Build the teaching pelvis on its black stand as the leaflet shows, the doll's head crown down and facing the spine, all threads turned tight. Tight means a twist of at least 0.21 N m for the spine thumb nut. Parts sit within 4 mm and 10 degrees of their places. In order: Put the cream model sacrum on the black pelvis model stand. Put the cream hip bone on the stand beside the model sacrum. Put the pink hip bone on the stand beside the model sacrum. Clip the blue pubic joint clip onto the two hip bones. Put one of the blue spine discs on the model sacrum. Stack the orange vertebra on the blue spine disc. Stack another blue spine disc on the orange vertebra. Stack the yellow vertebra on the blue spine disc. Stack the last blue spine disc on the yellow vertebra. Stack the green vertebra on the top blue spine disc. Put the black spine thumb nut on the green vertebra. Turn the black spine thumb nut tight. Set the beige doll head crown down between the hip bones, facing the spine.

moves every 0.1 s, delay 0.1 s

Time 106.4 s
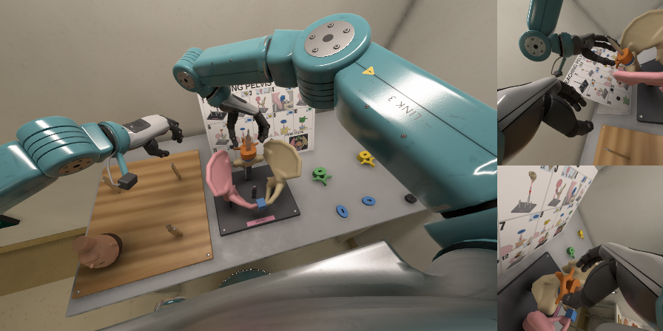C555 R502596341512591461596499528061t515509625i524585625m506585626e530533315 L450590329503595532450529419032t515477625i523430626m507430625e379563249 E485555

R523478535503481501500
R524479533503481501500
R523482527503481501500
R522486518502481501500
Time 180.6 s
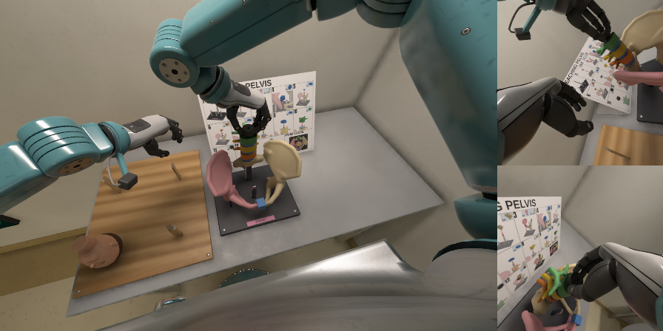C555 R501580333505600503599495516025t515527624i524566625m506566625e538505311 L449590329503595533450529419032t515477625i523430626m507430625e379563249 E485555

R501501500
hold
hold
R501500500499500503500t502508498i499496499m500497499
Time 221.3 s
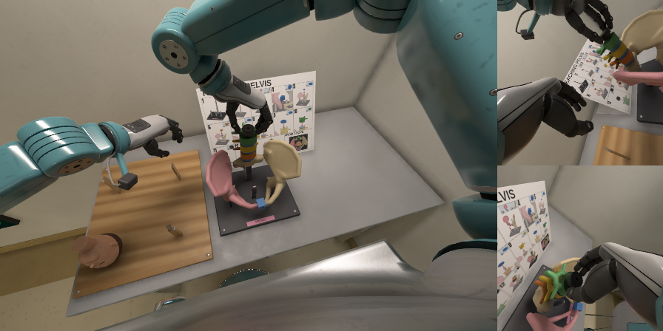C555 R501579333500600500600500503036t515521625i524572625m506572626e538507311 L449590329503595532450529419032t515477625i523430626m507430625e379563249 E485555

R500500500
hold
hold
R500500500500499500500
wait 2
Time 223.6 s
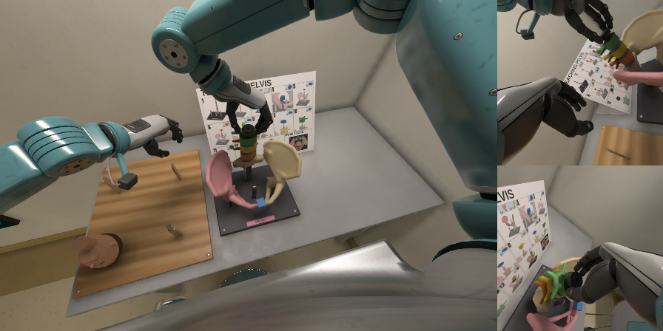C555 R501579333500600500600500503036t515521625i524572625m506572626e539507312 L449590329503595532450529419032t515477625i523430626m507430625e379563249 E485555

hold
hold
R500500500500501500500
hold
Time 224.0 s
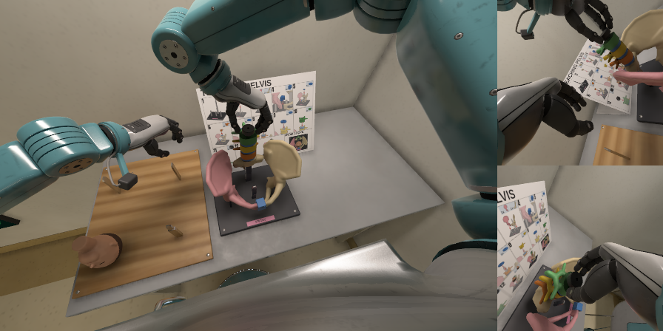C555 R501579333500600500600500504036t515521625i524572625m506572626e539507312 L449590329503595532450529419032t515477625i523430626m507430625e379563249 E485555

hold
R500500500500499500500
hold
hold
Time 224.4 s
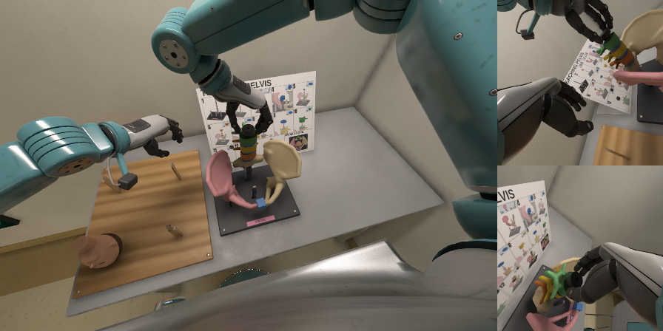C555 R501579333500600500600500503036t515521625i524572625m506572626e539507312 L449590329503595532450529419032t515477625i523430626m507430625e379563249 E485555

R500500500500501500500
hold
hold
R500500500500499500500
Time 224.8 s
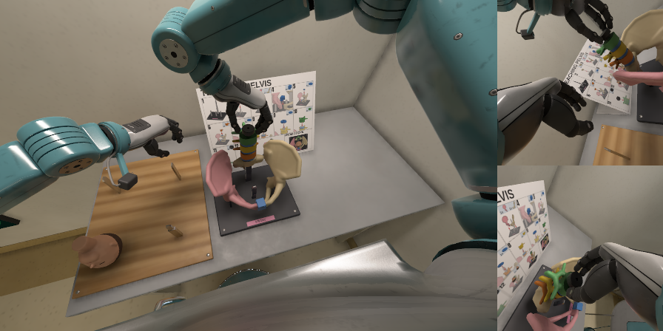C555 R501579333500600500600500503036t515521625i524572625m506572626e539507312 L449590329503595532450529419032t515477625i523430626m507430625e379563249 E485555

hold
hold
hold
R500500500500501500500
hold
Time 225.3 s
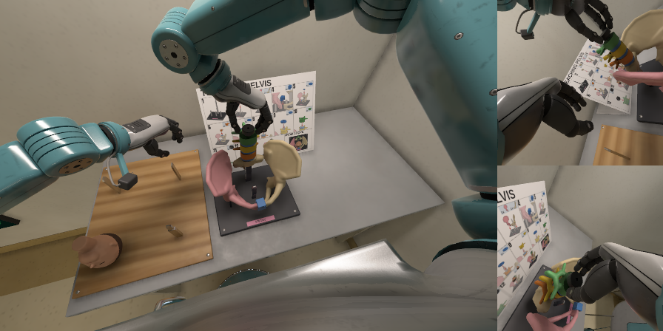C555 R501579333500600500600500503036t515521625i524572625m506572626e539507312 L449590329503595532450529419032t515477625i523430626m507430625e379563249 E485555

hold
R500500500500499500500
hold
hold
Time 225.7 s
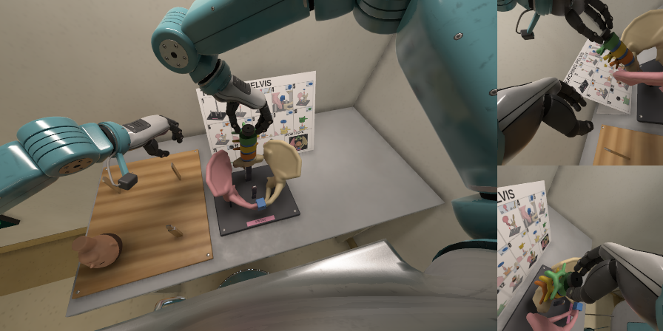C555 R501579333500600500600500503036t515521625i524572625m506572626e539507312 L449590329503595532450529419032t515477625i523430626m507430625e379563249 E485555

R500500500500501500500
hold
hold
R500500500500499500500
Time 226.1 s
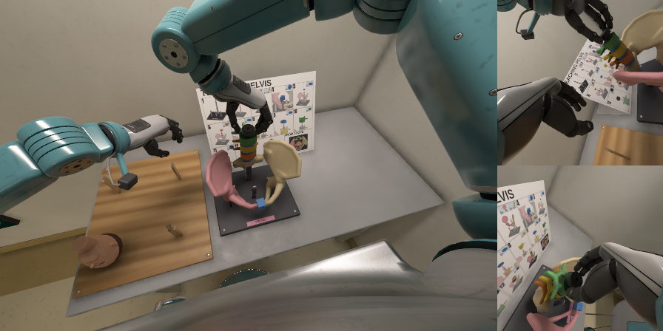C555 R501579333500600500600500503036t515521625i524572625m506572626e539507312 L449590329503595532450529419032t515477625i523430626m507430625e379563249 E485555

hold
hold
R500500500500501500500
hold
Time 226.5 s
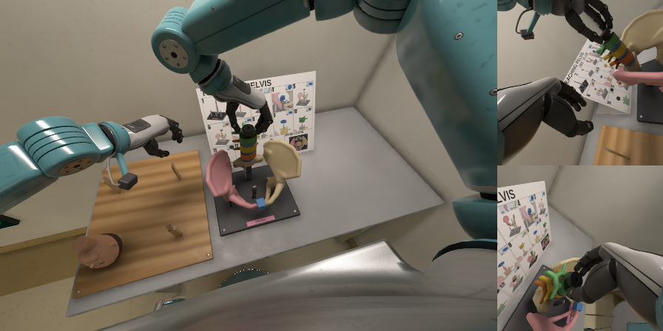C555 R501579333500600500600500503036t515521625i524572625m506572626e539507312 L449590329503595532450529419032t515477625i523430626m507430625e379563249 E485555

hold
R500500500500499500500
hold
hold
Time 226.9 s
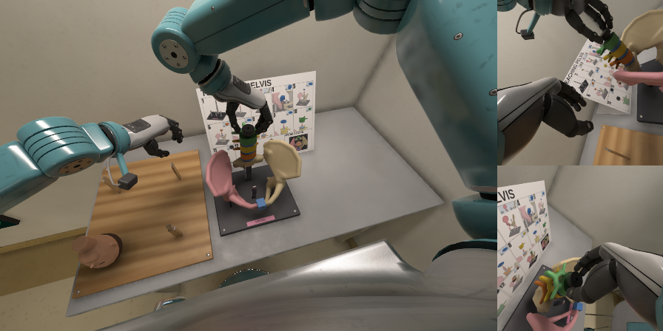C555 R501579333500600500600500503036t515521625i524572625m506572626e539507312 L449590329503595532450529419032t515477625i523430626m507430625e379563249 E485555

R500500500500501500500
hold
hold
R500500500500499500500
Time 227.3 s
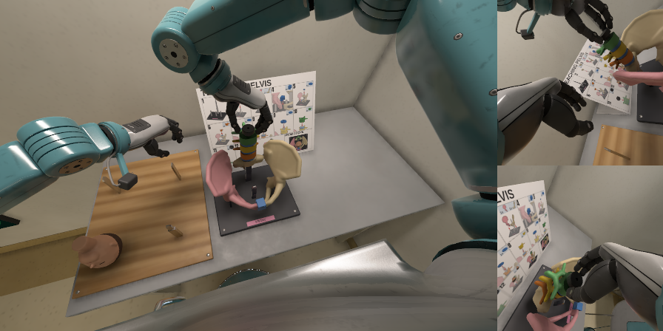C555 R501579333500600500600500503036t515521625i524572625m506572626e539507312 L449590329503595532450529419032t515477625i523430626m507430625e379563249 E485555

hold
hold
R500500500500501500500
hold
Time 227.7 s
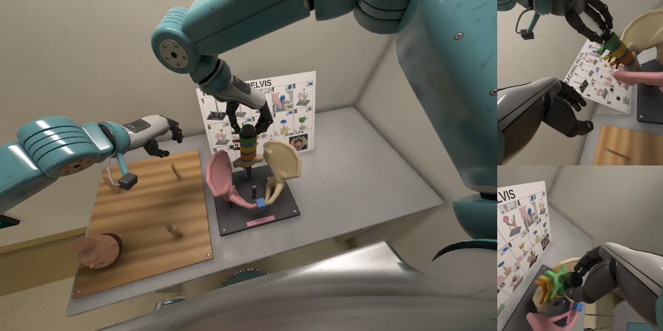C555 R501579333500600500600500503036t515521625i524572625m506572626e539507312 L449590329503595532450529419032t515477625i523430626m507430625e379563249 E485555

hold
R500500500500499500500
hold
hold
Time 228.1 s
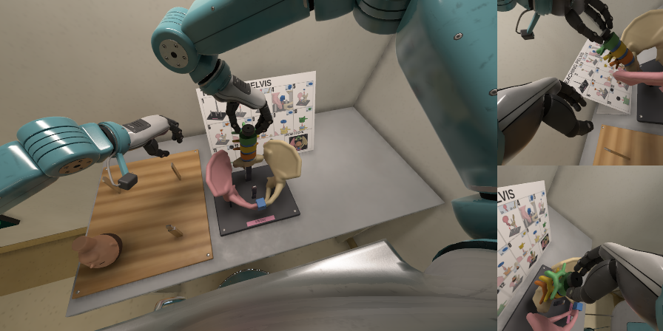C555 R501579333500600500600500503036t515521625i524572625m506572626e539507312 L449590329503595532450529419032t515477625i523430626m507430625e379563249 E485555

hold
R500500500500501500500
hold
hold
R500500500500499500500
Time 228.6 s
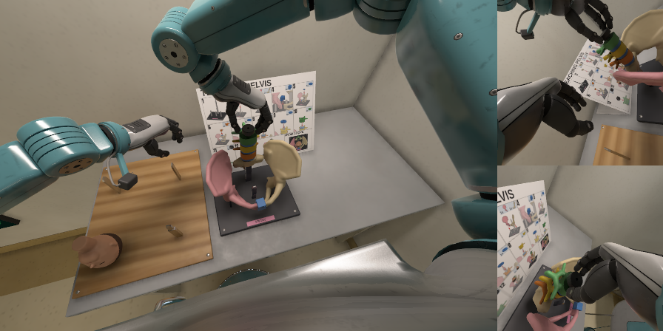C555 R501579333500600500600500503036t515521625i524572625m506572626e539507312 L449590329503595532450529419032t515477625i523430626m507430625e379563249 E485555

hold
hold
R500500500500501500500
hold
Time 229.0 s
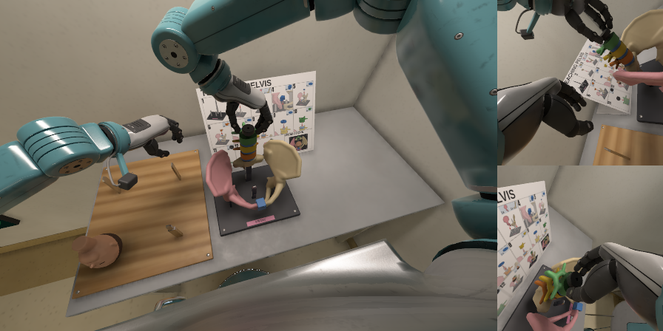C555 R501579333500600500600500503036t515521625i524572625m506572626e539507312 L449590329503595532450529419032t515477625i523430626m507430625e379563249 E485555

hold
R500500500500499500500
hold
hold
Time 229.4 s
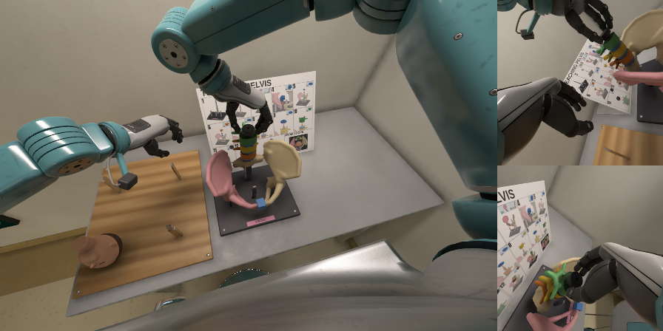C555 R501579333500600500600500503036t515521625i524572625m506572626e539507312 L449590329503595532450529419032t515477625i523430626m507430625e379563249 E485555

R500500500500501500500
hold
hold
R500500500500499500500
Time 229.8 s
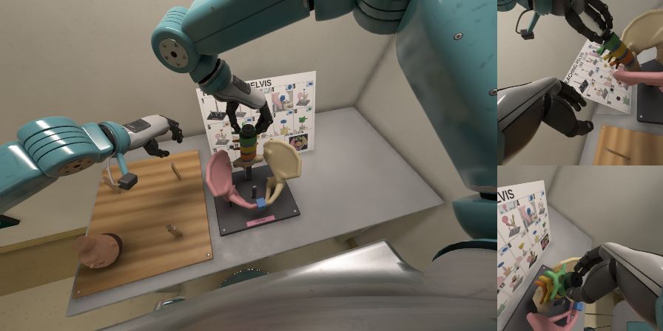C555 R501579333500600500600500503036t515521625i524572625m506572626e539507312 L449590329503595532450529419032t515477625i523430626m507430625e379563249 E485555

hold
hold
R500500500500501500500
hold
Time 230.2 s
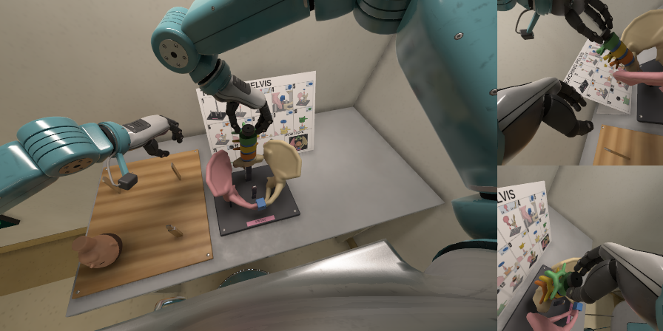C555 R501579333500600500600500503036t515521625i524572625m506572626e539507312 L449590329503595532450529419032t515477625i523430626m507430625e379563249 E485555

hold
R500500500500499500500
R500500500500495500500
R500500500500477500500
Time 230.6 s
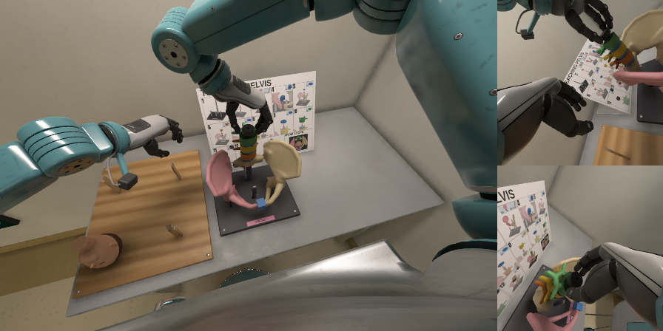C555 R501579333500600500600500504036t515521625i524572625m506572626e539507312 L449590329503595532450529419032t515477625i523430626m507430625e379563249 E485555

R500500500500458500500e515486497
R501500500500448500500
R501500500500446500500
R500500500500446500500e539498505
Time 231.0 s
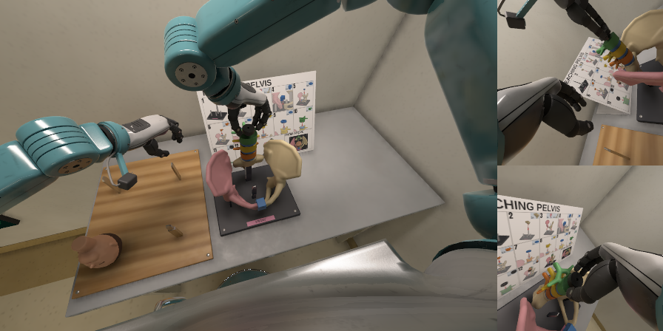C555 R501579333500600500579500561036t515521625i524572625m506572626e545502311 L449590329503595532450529419032t515477625i523430626m507430625e379563249 E485555

R500500500500446500500
R500500500500446500500
R500499500500446500500e551502498
R500500500500446500500
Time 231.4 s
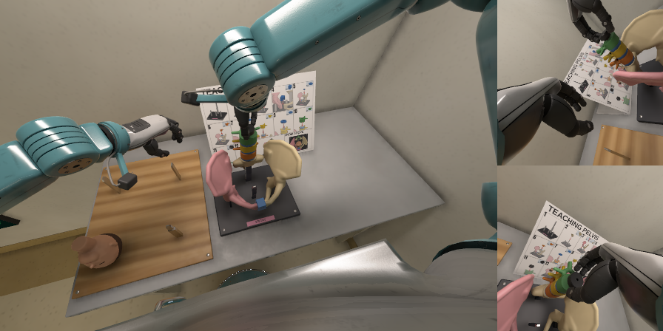C555 R501579333501600500510500599036t515521625i524572625m506572626e563502312 L449590329503595532450529419032t515477625i523430626m507430625e379563249 E485555

R500500500500447501500
R501501501499450501500e546514493
R501501501499453500500
R500500501500457500500
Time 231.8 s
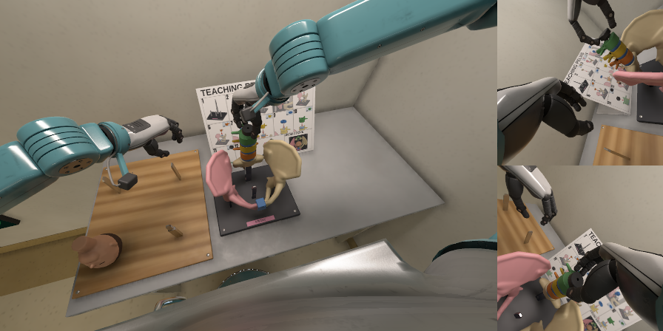C555 R501579333501600500438501579036t515521625i524572625m506572626e583507310 L449590329503595532450529419032t515477625i523430626m507430625e379563249 E485555

R500500501500462501500
R500500502500464501500e512519502
R500499502500463500500e509535508
R500500501500461500500e504545512 Le501501501
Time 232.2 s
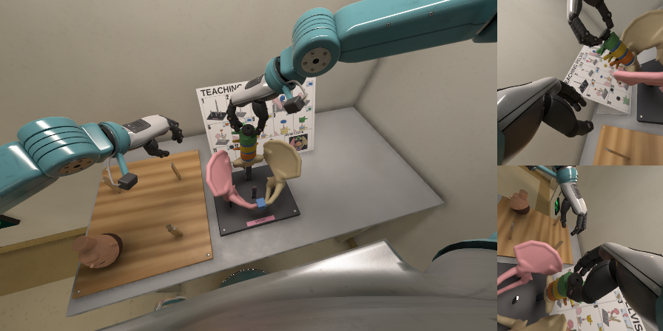C555 R501579333500600501408500539036t515521625i524572625m506572626e591512309 L449591329503595532450529419032t515477625i523430626m507430625e379563249 E485555

R501501501500459500500e495545513
R501500500500454500500
R500501499500449500500
R499500500500446500500
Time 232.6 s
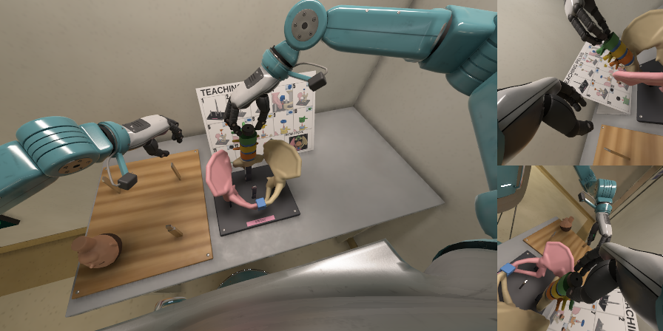C555 R501579333500600500405500470036t515521625i524572625m506572626e590529314 L449590329503595532450529419032t515477625i523430626m507430625e379563249 E485555

R499501500500445500500
R499500500501445499500e446503512
R499501500501445499500e446494507
R500500500501445499500
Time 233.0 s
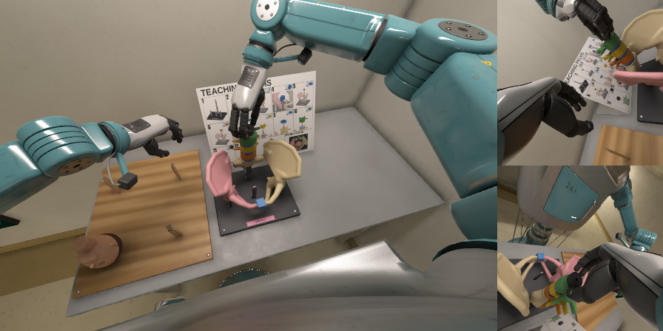C555 R501579333499600500455499410036t515521625i524572625m506572626e571535320 L449590329503595532450529419032t515477625i523430626m507430625e379564249 E485555

R500500500501445499500e448490500
R500500500502445499500e454480496
R500499501502448498500e462476492
R501499501502466498500
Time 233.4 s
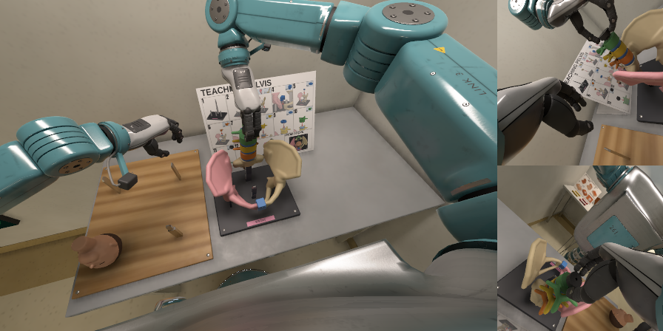C555 R501579333498600499533499406036t515521625i524572625m506572626e551530320 L449590329503595532450529419032t515477625i523430626m507430625e379563249 E485555

hold
R501500501501497499500
R500500501
hold
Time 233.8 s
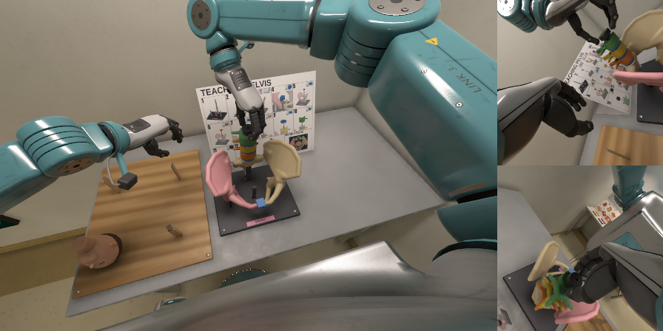C555 R501579333500600499553499415036t515521625i524572625m506572626e545527319 L449590329503595532450529419032t515477625i523430626m507430625e379563249 E485555

Rt501504500i500498500m500497500
R500500500501501500500t501507500i500495500m500494500
R500500500i500495500
R500500500500502500500t500505500i500495500m500494500
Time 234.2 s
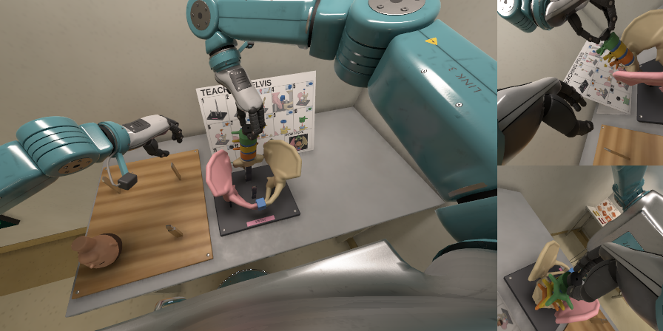C555 R501579333500600500552500415029t515525625i524569625m506568626e545527319 L449590329503595532450529419032t515477625i523430626m507430625e379563249 E485555

Rt500500499i500499500m500494500
R500500500500501500500t500505499i499498500m500498499
R500500500500504500500t501511498i499496499m500497498
R500500501500521500500t501512498i499495499e512499501
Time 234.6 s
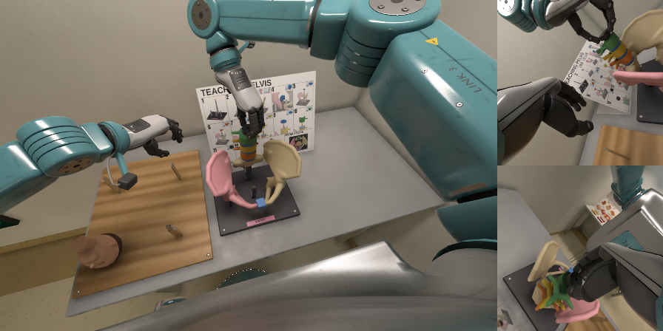C555 R501579333500600500551500414027t515525625i524567626m506566626e545527319 L449590329503595532450529419032t515477625i523430626m507430625e379563249 E485555

R500500500500541501500m500496498
R500500500500552501500e538499504
R500500500500554500500t502511497i499494498m500495498
R500500500500554500500t502512497m499494498
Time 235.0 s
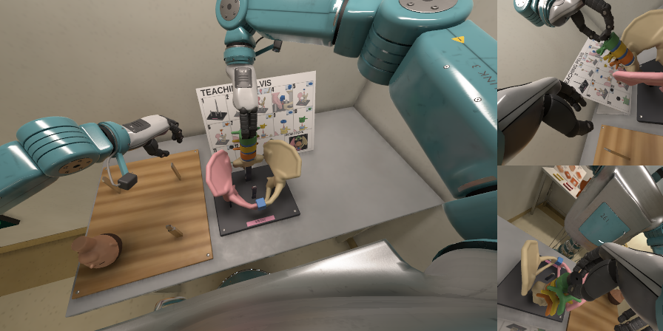C555 R501579333500600501492501400025t515527625i524567626m507567625e555527320 L449590329503595532450529419032t515477625i523430626m507430625e379563249 E485555

R500500500499554501500t502513496i499493498e553494494
R500500500499554501500
R500500500500554501500
R500500499500554501500e543483484
